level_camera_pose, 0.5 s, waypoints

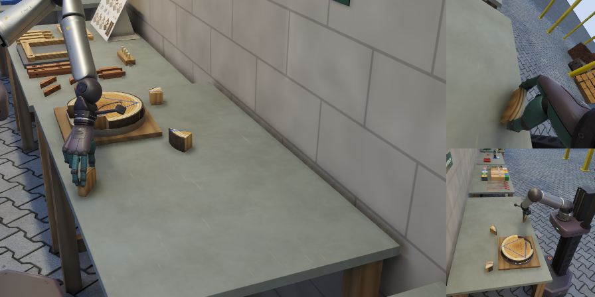R -381 841 1570, 0 100 -1, -14 -1 -99, 82, tips 16 0 125, 23 98 126, 6 96 125, -10 40 62, -21 39 56. Base. Camera 892, 0 44 90, 100 -1 0
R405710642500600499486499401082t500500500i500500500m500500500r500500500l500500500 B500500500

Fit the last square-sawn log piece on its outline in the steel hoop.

R404702646500600499486499401067t500525500i499492501m500483499r500500496l500501496
